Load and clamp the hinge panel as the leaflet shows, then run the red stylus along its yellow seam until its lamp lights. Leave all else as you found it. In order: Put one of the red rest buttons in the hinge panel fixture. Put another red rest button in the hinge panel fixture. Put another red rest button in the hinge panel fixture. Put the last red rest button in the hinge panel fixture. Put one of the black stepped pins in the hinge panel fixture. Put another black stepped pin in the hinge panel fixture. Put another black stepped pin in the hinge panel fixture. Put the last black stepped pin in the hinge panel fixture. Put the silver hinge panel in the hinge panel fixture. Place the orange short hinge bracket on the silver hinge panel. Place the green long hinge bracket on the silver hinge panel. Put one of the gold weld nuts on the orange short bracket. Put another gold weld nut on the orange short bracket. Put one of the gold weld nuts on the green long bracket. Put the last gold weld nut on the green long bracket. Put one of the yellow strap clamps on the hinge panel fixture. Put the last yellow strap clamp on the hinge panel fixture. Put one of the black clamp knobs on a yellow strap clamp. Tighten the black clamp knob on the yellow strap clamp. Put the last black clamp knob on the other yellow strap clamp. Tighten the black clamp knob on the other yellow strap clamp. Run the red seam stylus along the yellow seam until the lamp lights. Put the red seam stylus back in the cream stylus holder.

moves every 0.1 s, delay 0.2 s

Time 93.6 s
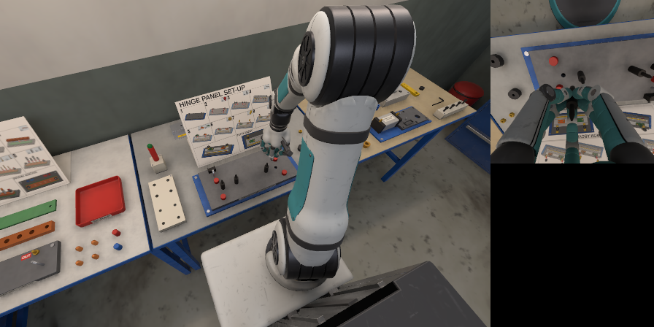C555 R528672383499600500419500558013t500486646i513496646m509512646r491512646l486496646e529534312 E477555

R506512500
Rm492491493r506490494
hold
hold
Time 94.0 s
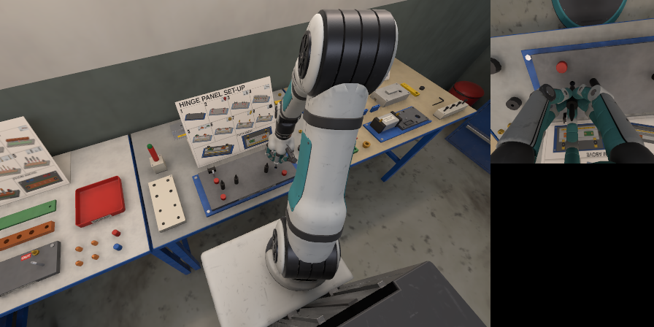C555 R532682384500600500418500558013t500486646i513496646m509512646r491512646l486496646e531538321 E477555

hold
hold
R500499499
hold
R500499499
R500499499
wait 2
R501503499
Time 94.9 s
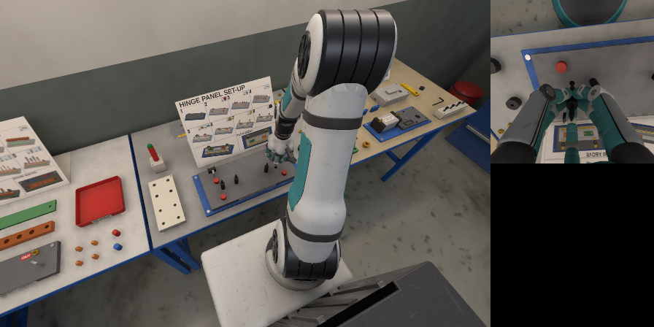C555 R532682384500600500419500558013t500486646i513496646m508512646r490512646l486495646e531538322 E477555

R501508498
R501511498
R501511499
R501509499
R500508499
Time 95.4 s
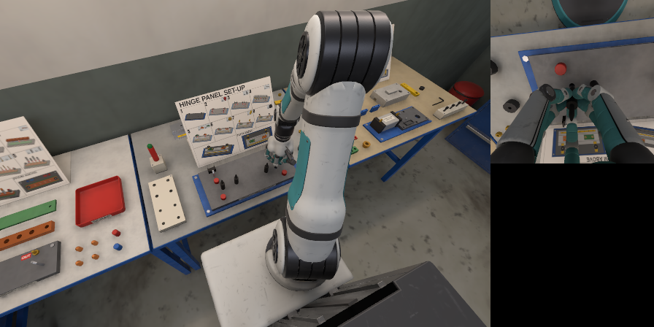C555 R532685383500600500419500558013t500486646i513496646m508512646r490512646l486495646e531540324 E477555

R500509499
R500508499
R501504499
Ri488503493m493491494r507491494
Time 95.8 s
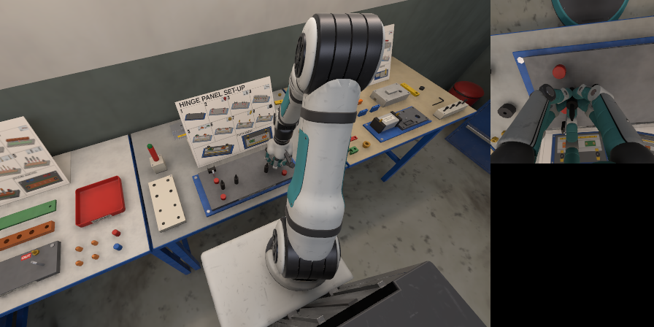C555 R532689384500600500419500558013t500486646i513496646m508512646r490512646l486495646e531542327 E477555

hold
R500499499
Rt500506497i491502495m495493496r505493496l509503495
Rt500502499i497501499m498498499r502497499l503501499
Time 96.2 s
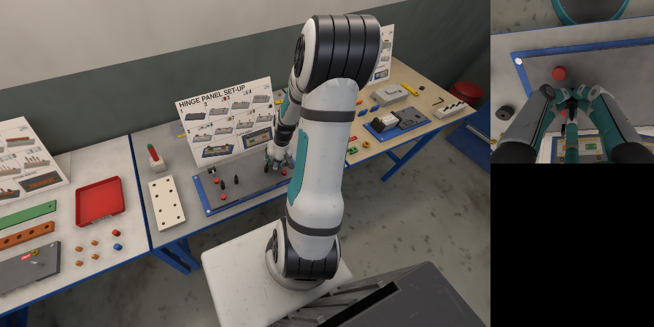C555 R532691384500600500419500558013t500486646i513496646m508512646r491512646l486495646e531542328 E477555

Rt500499500i501500500m500501500r499500500l499500500
hold
R501499499m500501499r500501499
Rt500499499i501500499m500501499r500501499l499500499
Rt500497500i503499500m502502500r498503500l497499500
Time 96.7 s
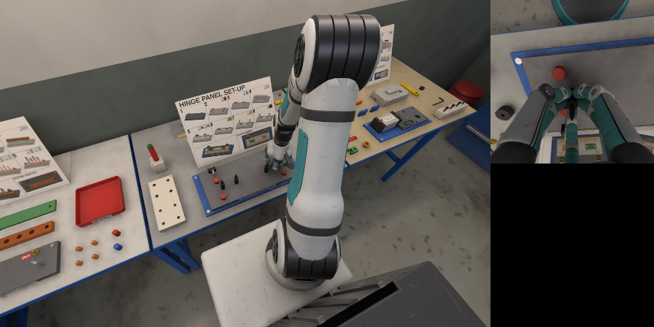C555 R532691383500600500419500558017t500484647i515495647m509514646r490514646l484495647e531542328 E477555

Rt500493500i507497500m504505500r496506500l493498500
Rl495498500
R500499499r498503500
R500497499
R500489499i501500500
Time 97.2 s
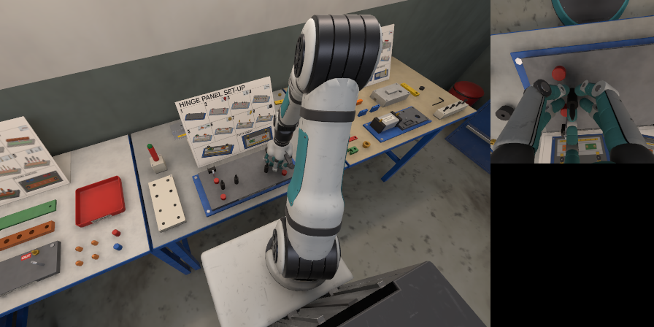C555 R532690383500600500419500558029t500478646i521493646m513518646r486519646l479493646e531542328 E477555

R501477499
R501462499
R500454499
R500460499
